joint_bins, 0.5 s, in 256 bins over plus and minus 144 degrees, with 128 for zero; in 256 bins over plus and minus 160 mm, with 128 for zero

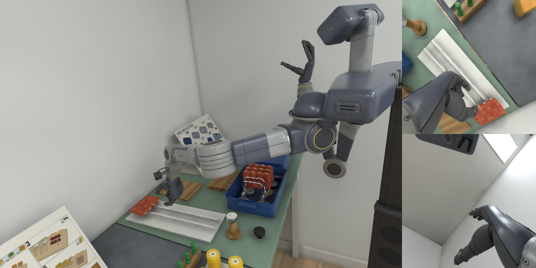R joints -35 18 25 133 -8 26 12, 334 -154 631, 66 14 74, -70 -27 67, 96, tips 15 -12 123, 21 106 124, 4 106 125, -13 107 122, -28 104 102. L joints 60 88 -104 66 85 -61 -151, 593 476 130, 76 27 -59, 56 20 81, 26, tips 15 -18 124, 15 -75 126, 6 -43 74, -10 -40 66, -21 -39 60. Torso joints 686. Base. Camera -215 872 694, 73 -60 -33, -66 -74 -13

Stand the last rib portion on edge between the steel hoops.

128 128 128 128 128 128 128 255 128 128 128 128 128 128 128 128 128 128 128 128 128 128 128 128 128 128 128 128 128 128 68 128 128 128 128 128 128 128 128 128 128 128 128 128 128 128 128 182 130 128
